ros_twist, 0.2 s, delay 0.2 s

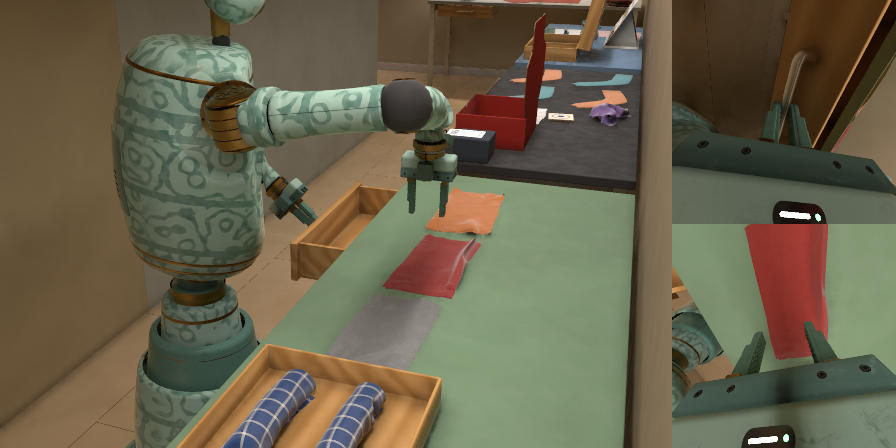R 485 -174 927, 0 0 -100, 83 -56 0, 55. L 349 307 724, 63 -45 -63, 51 -36 78, 12. Base. Camera -103 -1591 1512, 24 89 -38, 96 -26 0

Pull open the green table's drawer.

right_twist: {linear: {x: 0.000, y: 0.000, z: 0.000}, angular: {x: 0.00, y: 0.00, z: 0.00}}
right_gripper: {position: 0.055}
left_twist: {linear: {x: -0.063, y: 0.044, z: 0.001}, angular: {x: 0.01, y: 0.00, z: 0.01}}
left_gripper: {position: 0.000}
cmd_vel: {linear: {x: 0.000, y: 0.000}, angular: {z: 0.00}}
